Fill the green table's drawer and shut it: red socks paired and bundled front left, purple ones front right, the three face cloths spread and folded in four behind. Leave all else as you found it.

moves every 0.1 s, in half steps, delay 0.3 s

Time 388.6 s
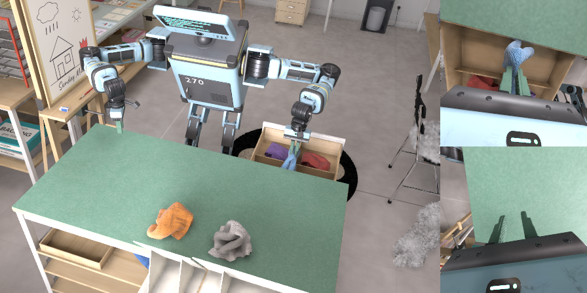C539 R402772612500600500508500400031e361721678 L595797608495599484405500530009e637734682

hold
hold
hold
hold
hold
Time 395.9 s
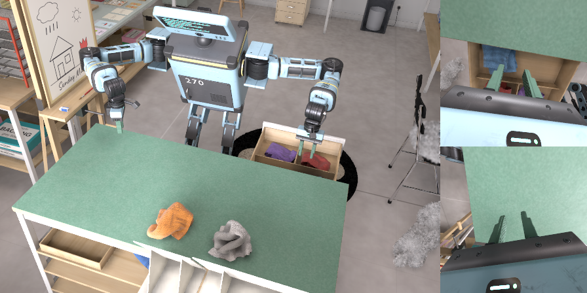C539 R402772612500600500508500400031e360721678 L607789598495599485407501536040e637724674

L403480482504510499500
L405486480504510499500
L405490480504510499500e462498411
L404494478502510499500e451494412
L405496476502512499500
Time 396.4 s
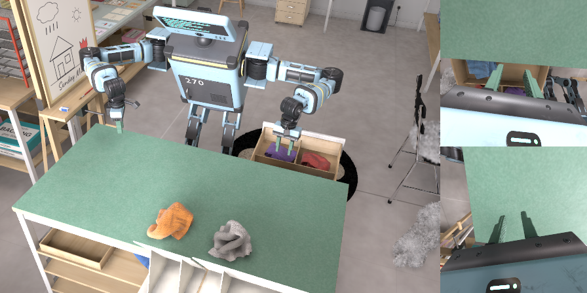C539 R402772612500600500508500400031e360721678 L578781593496599490410501544043e633726653

L406502477502516499500
L406500477502516499500
L405500476502516499500
L403500474502516499500e423496431
L405500474501516498500
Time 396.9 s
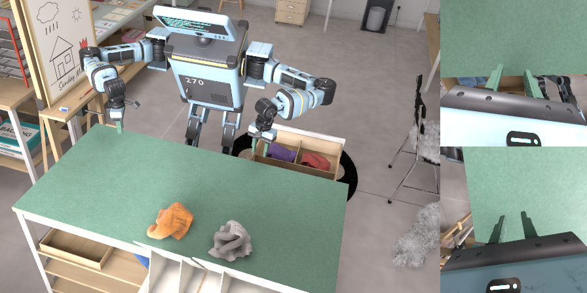C539 R402772612499600500508500400031e361721678 L554780587496600493415500553043e619726629

L405500474499516498500
L405500474500516500500
L407502473502516499500
L404502472501516498500
L404502470501516498500e406496469
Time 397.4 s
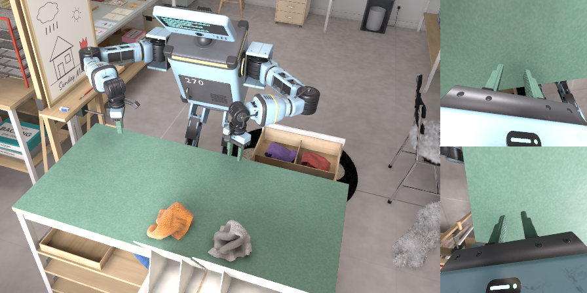C539 R402772612500600500508500400031e360721678 L525780579497600496426501567043e597726611

L404504470502516499500e401494475
L406504469502516499500
L406506469500516500500
L405506467500516500500
L407508467501516498500
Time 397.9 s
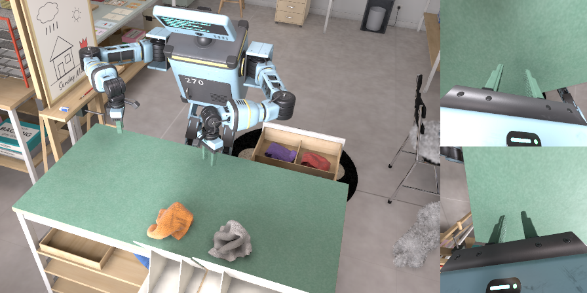C539 R402772612499600500508500400031e361721678 L501780571498600498436501577043e570726601

L411508468501516498500
L426508474500514500500
L446506480500510500500
L473504487
hold
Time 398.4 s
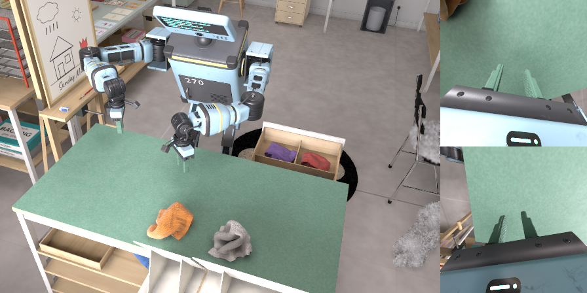C539 R402772612499600500508500400031e361721678 L475782562500600500448500586043e538727601

L499500498
hold
hold
B508500500
B522500500
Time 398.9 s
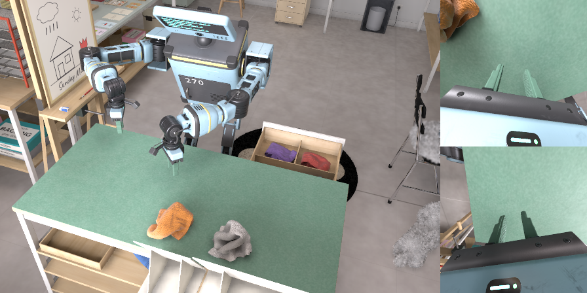C539 R402772612500600500508500400031e361721678 L465783558500600500454500589043e527727604

B537500500
B548500501
B552500501
B548500500
L501498504 B538500500
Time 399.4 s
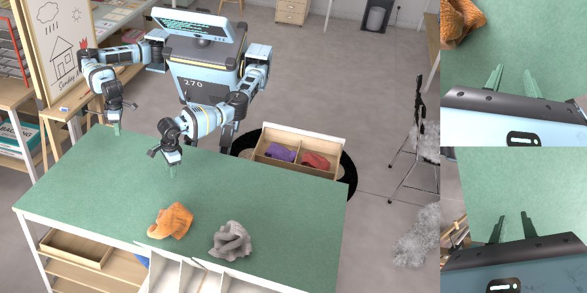C539 R401772607499600499508499400031e358721669 L464782553500600499454501589043e524727596

B522500500
hold
hold
hold
hold
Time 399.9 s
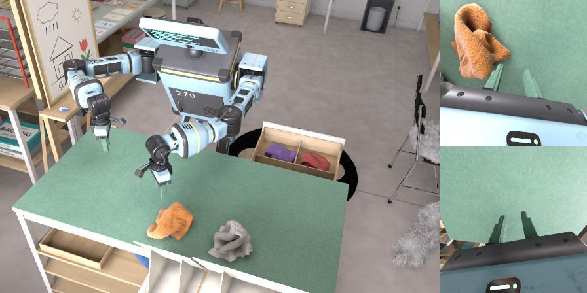C539 R393773581500600501508501400031e352721647 L456784527500600500453500589043e518727574

hold
hold
hold
L500508500
L501520496498500499500
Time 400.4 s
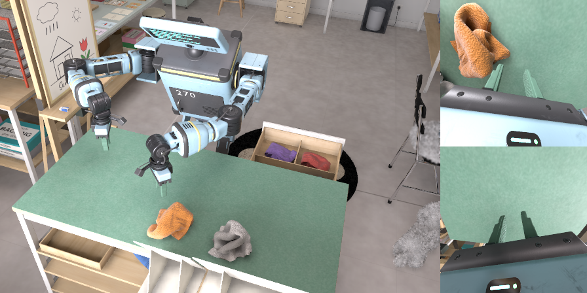C539 R393772582500600500508500400031e352721648 L457783528500600500453500589043e518727574

L502532491
L500536492498500499503
L502540491495500497500
L502542491
L502540491496500499500
